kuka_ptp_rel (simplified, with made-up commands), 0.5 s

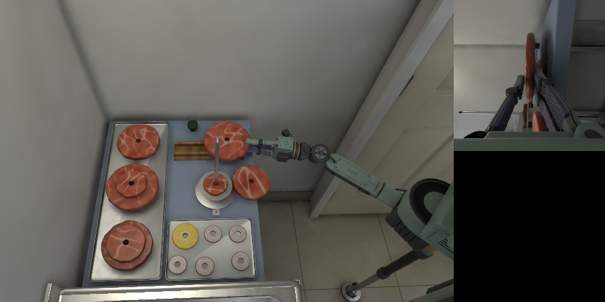R joints 103 41 -104 115 -73 23 25, 765 -31 34, 83 56 3, 2 1 -100, 19. Torso joints 607. Base. Camera 388 591 1089, 33 -43 -84, -75 -66 4

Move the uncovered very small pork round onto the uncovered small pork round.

PTP_REL {A1 0.16, A2 -0.49, A3 0.14, A4 -0.12, A5 -0.47, A6 0.47, A7 0.13}
GRIP(34.4)
